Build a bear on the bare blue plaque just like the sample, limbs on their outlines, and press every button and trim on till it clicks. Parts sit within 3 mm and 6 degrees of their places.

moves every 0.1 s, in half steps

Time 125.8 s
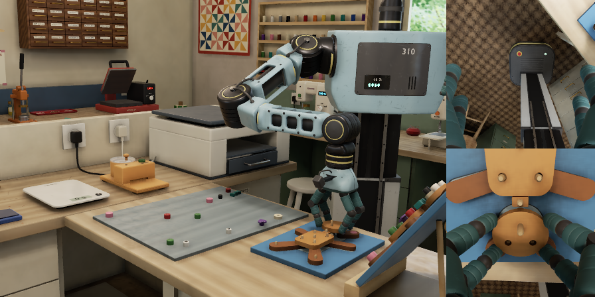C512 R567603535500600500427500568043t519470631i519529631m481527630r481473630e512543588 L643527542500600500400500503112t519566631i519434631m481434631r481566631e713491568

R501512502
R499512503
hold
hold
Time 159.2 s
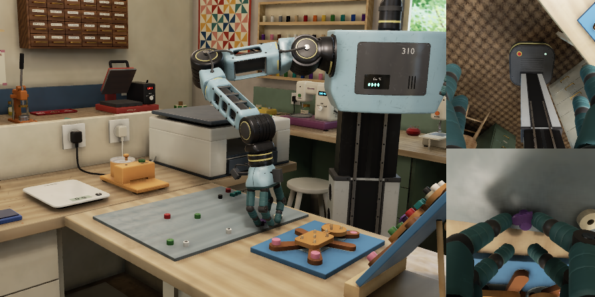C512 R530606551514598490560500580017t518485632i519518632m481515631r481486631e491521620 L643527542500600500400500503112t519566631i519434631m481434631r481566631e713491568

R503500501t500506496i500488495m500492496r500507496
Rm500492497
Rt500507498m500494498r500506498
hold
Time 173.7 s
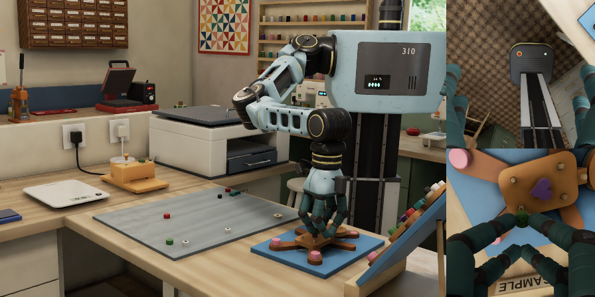C512 R554596508500600500584500553010t518489630i519515631m481506630r481494630e522542578 L643527542500600500400500503112t519566631i519434631m481434631r481566631e713491568

R499504504
R498508505
R496510506
R496510506
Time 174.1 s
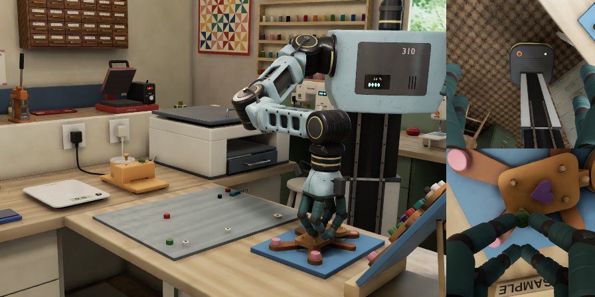C512 R554598509500600500584500554010t518489630i519515631m481506630r481494630e521542578 L643527542500600500400500503112t519566631i519434631m481434631r481566631e713491568

R498510505
R499510503
R501510502
R501510502
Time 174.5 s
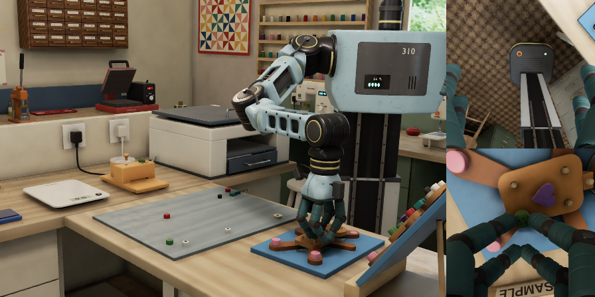C512 R554599509500600500584500554010t518489630i519515631m481506630r481494630e521542579 L643527542500600500400500503112t519566631i519434631m481434631r481566631e713491568

R501508502
R501508502
R501508502
R501506504
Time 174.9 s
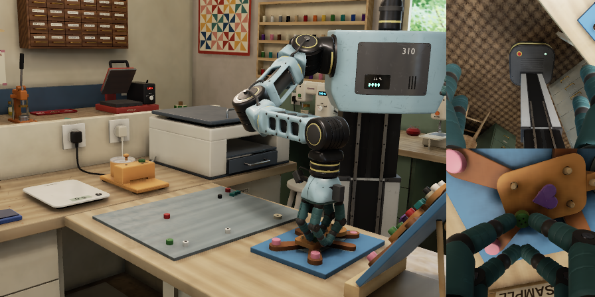C512 R554601509500600500585500553010t518489630i519515631m481506630r481494630e522543579 L643527542500600500400500503112t519566631i519434631m481434631r481566631e713491568

R501504504
hold
hold
hold
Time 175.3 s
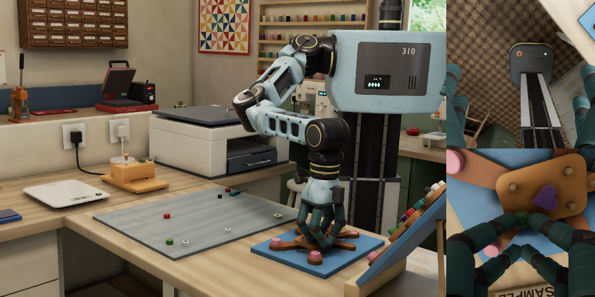C512 R554601509500600500584500553010t518489630i519515631m481506630r481494630e522543579 L643527542500600500400500503112t519566631i519434631m481434631r481566631e713491568

Rt500505498i500491496m500494497r500506497
Rt500502499i500497499m500498499r500502499
Rt500499500i500501500m500501500r500499500
Rt500497500i500503500m500503500r500497500
Rt500495500i500505500m500505500r500495500
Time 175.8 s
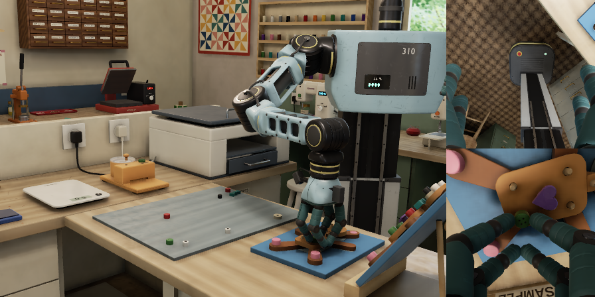C512 R554601509500600500584500553014t518487631i519517631m481508630r481492630e522543579 L643527542500600500400500503112t519566631i519434631m481434631r481566631e713491568

Rt500493500i500506500m500509500r500491500
Rt500496500i500503500m500509501r500491501
Ri500499500m500507501r500493501
R501496502r500496501
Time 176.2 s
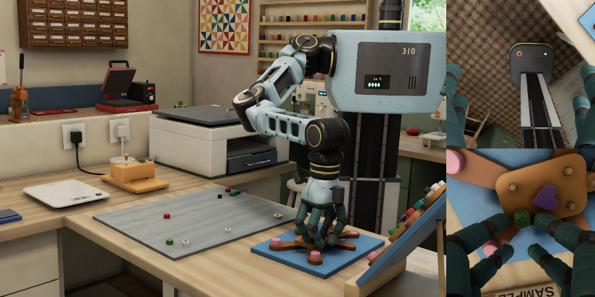C512 R554601509500600500584500553023t518481631i519521631m481516631r481484631e522543579 L643527542500600500400500503112t519566631i519434631m481434631r481566631e713491568

R497478503
R490462508
R461454527m500501500r500499500
R428458547
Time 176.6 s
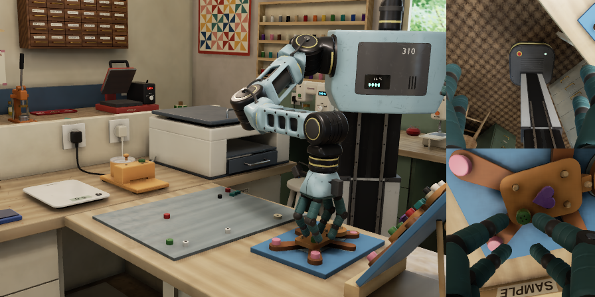C512 R552597510500600500584500554021t518481631i519519631m481518631r481482631e520542580 L643527542500600500400500503112t519566631i519434631m481434631r481566631e713491568

R394470567
R374480581500498500500
R363488587
R359492588502496499500
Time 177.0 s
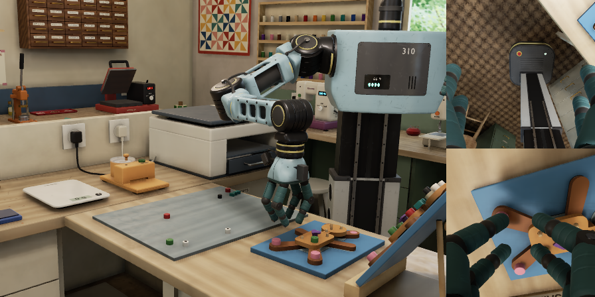C512 R534593521500600499584501554021t518481631i519519631m481518631r481482631e505538593 L643527542500600500400500503112t519566631i519434631m481434631r481566631e713491568

R358496591502496499500
R358496589
R360498590500496500500
R360498590
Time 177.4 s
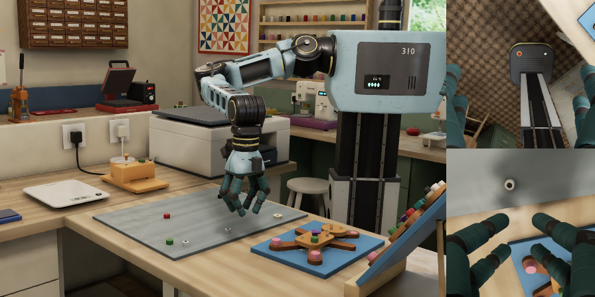C512 R512593535501600499583500555021t518481631i519519631m481518631r481482631e494528610 L643527542500600500400500503112t519566631i519434631m481434631r481566631e713491568

R360500590
R359500588501496502500
R363506587
R370510582
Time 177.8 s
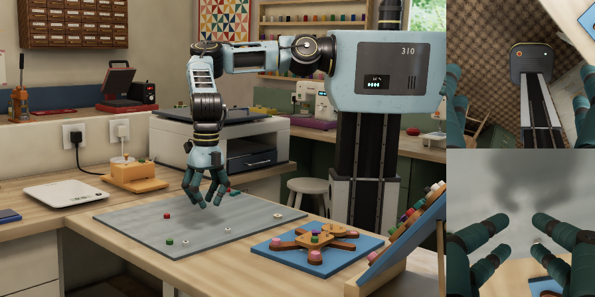C512 R490594549501600499582500557021t518481631i519519631m481518631r481482631e490514622 L643527542500600500400500503112t519566631i519434631m481434631r481566631e713491568

R386520573
R407526561500498500500
R433530543
R458530530
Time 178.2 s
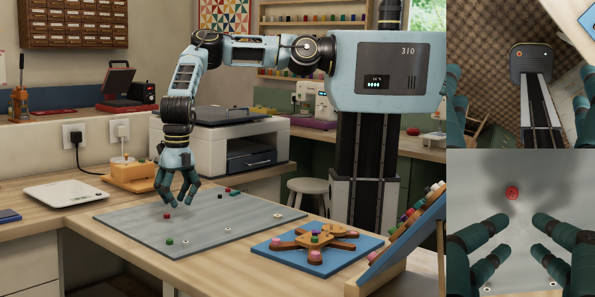C512 R474598560501600499581499558021t518481631i519519631m481518631r481482631e490508626 L643527542500600500400500503112t519566631i519434631m481434631r481566631e713491568

R478522516501500502500
R491512510
hold
hold
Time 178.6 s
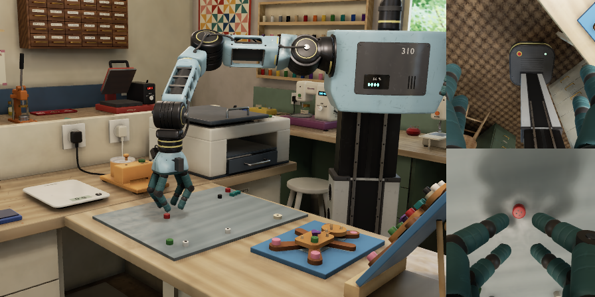C512 R470601562500600500581500558021t518481631i519519631m481518631r481482631e490508626 L643527542500600500400500503112t519566631i519434631m481434631r481566631e713491568

hold
hold
hold
R504498501
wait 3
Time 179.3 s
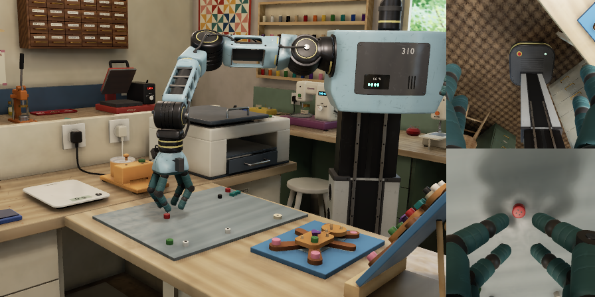C512 R471601561500600500581500558021t518481631i519519631m481518631r481482631e490509626 L643527542500600500400500503112t519566631i519434631m481434631r481566631e713491568

R503498503
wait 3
R502508499t500498500i500502500m500503500r500497500
R501518497
R501528497
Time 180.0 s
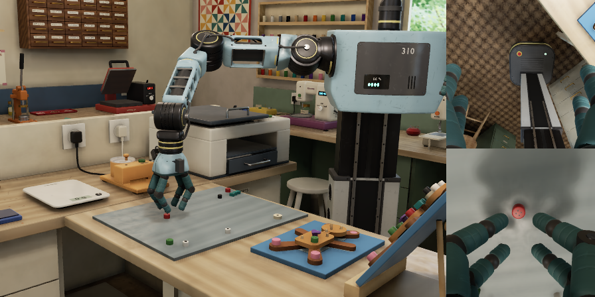C512 R471602561500600500581500558024t518480631i519520631m481520631r481480631e490509625 L643527542500600500400500503112t519566631i519434631m481434631r481566631e713491568

R501532497
R502528499
R503522501
hold
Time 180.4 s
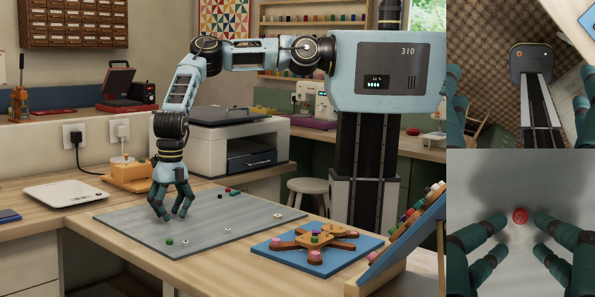C512 R471607561501600500581500558025t518479631i519521631m481521631r481479631e490513624 L643527542500600500400500503112t519566631i519434631m481434631r481566631e713491568

hold
hold
hold
Rt500504500i500495500m500495500r500505500
R503500501
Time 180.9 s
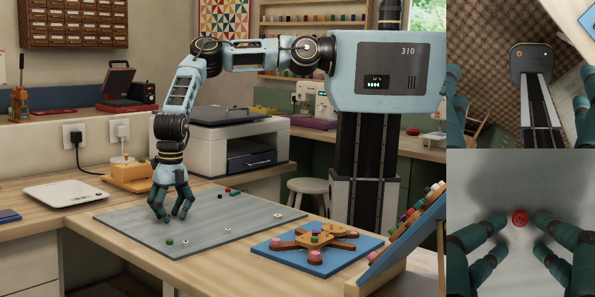C512 R471608561500600500581500558024t518480631i519520631m481521631r481479631e490513624 L643527542500600500400500503112t519566631i519434631m481434631r481566631e713491568

Rt500504500r500505500
Rt500504500i500495500m500495500r500505500
Rt500504500i500495500m500495500r500505500
Rt500504500i500495500m500495500r500505500
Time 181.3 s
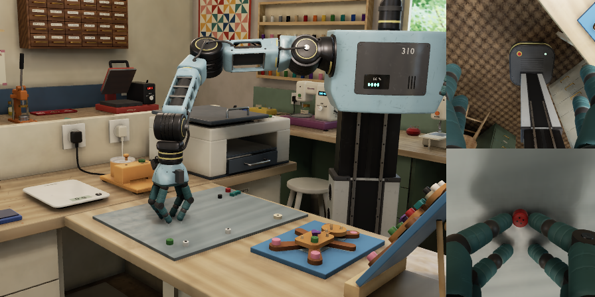C512 R471608561500600500581500558013t518485631i519515631m481515631r481485631e490513624 L643527542500600500400500503112t519566631i519434631m481434631r481566631e713491568

Rt500499500i500500499m500495500r500505500
Ri500501500m500495500r500505500
R501500502m500495500r500505500
Rm500495500r500505500
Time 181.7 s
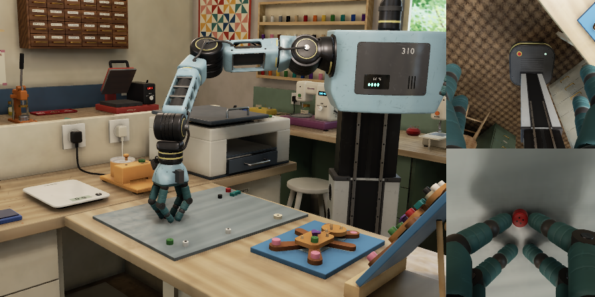C512 R471608560500600500581500558015t518484631i519515631m481509631r481490631e490513624 L643527542500600500400500503112t519566631i519434631m481434631r481566631e713491568

Rm500495500r500506500
Rt500501500i500497499m500498499r500503499
Rt500505498i500492497m500494497r500507496
Rt500508497i500487495m500490494r500512493
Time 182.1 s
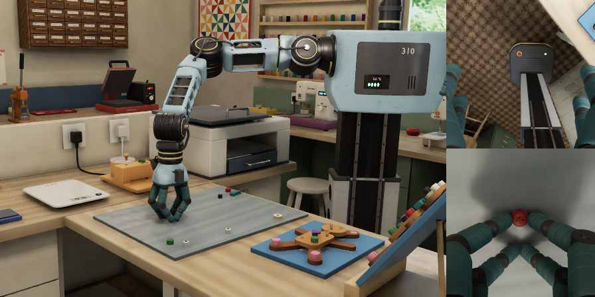C512 R471608561500600500582500558013t518485631i519514631m481506631r481492631e490513624 L643527542500600500400500503112t519566631i519434631m481434631r481566631e713491568

Rm500490495
Rr500510495
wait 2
R503476501
R508454499501496502500
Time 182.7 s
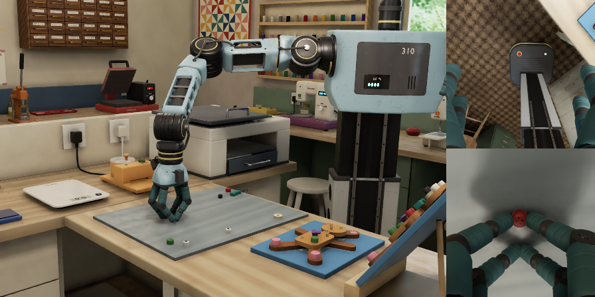C512 R471608561500600500581500558010t518486630i519512630m481505630r481493630e490513624 L643527542500600500400500503112t519566631i519434631m481434631r481566631e713491568

R535428490501488502500
R567418480500476500500
R606428464500462500500
R634444454500450500500
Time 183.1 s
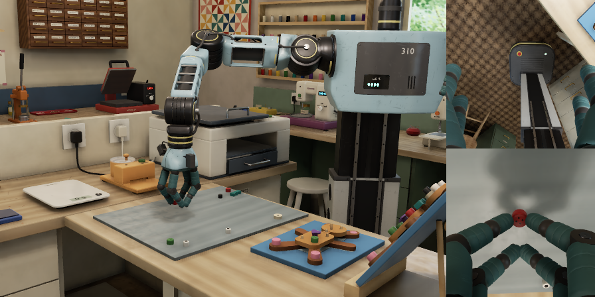C512 R479596558500600500575500566010t518486630i519512630m481505630r481493630e490508626 L643526542500600500400500503112t519566631i519434631m481434631r481566631e713491568

R653466448500442500500
R660480443499440498500
R663492444499438498500
R665496444499438498500
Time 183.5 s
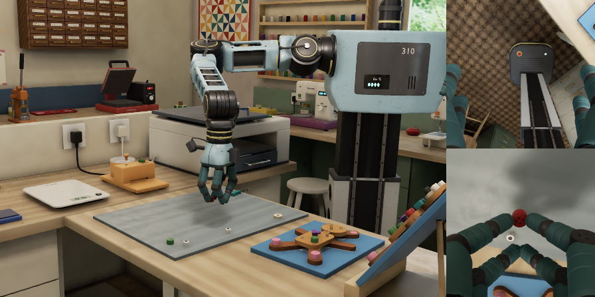C512 R503592548500600500550500587010t518486630i519512630m481505630r481493630e491516621 L643527542500600500400500503112t519566631i519434631m481434631r481566631e713491568

R665498444500438500500e530594417
R666500443500438500500e543594406
R666500441500436500500
R666502441499436498500
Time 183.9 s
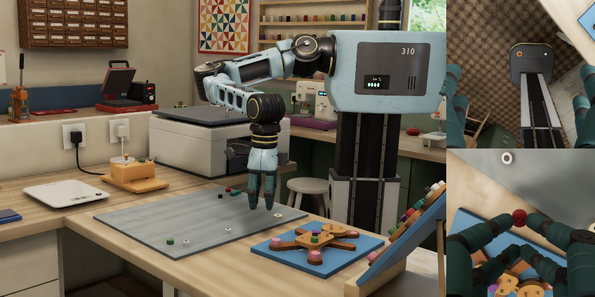C512 R528593539500600501518500598010t518486630i519512630m481505630r481493630e496531607 L643526542500600500400500503112t519566631i519434631m481434631r481566631e713491568

R663504444499438498500
R657506446499440498500
R643508453498448501500
R621512459498458501500
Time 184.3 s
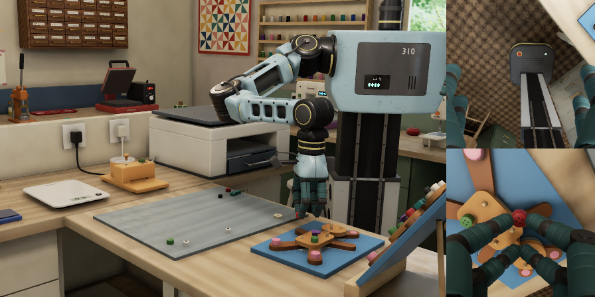C512 R553594529500600501485499599010t518486630i519512630m481505630r481493630e508541591 L643527542500600500400500503112t519566631i519434631m481434631r481566631e713491568

R591516470498470501500
R563516480497482499500
R535512492499490498500
R516506497
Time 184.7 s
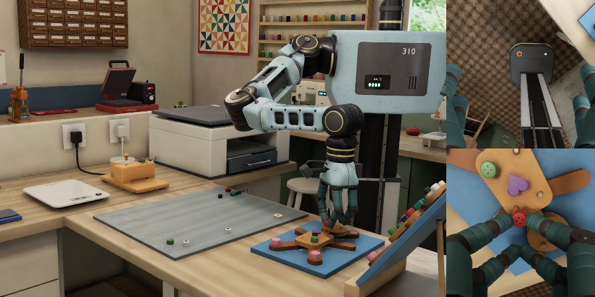C512 R565596525500600501472499596010t518486630i519512630m481505630r481493630e517544584 L643527542500600500400500503112t519566631i519434631m481434631r481566631e713491568

hold
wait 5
R499500503
hold
hold
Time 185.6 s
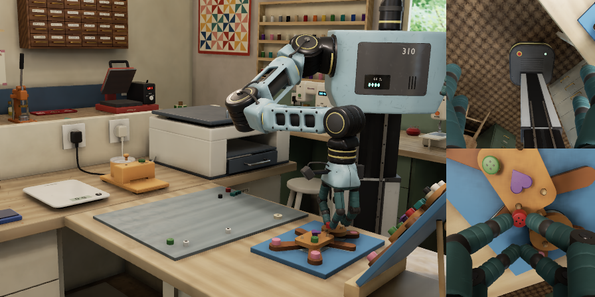C512 R566597524500600501471500596010t518486630i519512630m481505630r481493630e517544583 L643527542500600500400500503112t519566631i519434631m481434631r481566631e713491568

R499500503
R496504501
R494506500
R491508499498500501500
R493510498
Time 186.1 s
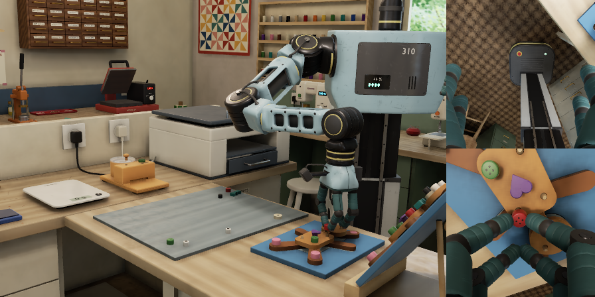C512 R565598524500600500471500596010t518486630i519512630m481505630r481493630e517544584 L643527542500600500400500503112t519566631i519434631m481434631r481566631e713491568

R496510499
R498510501
R501508502
R501508504
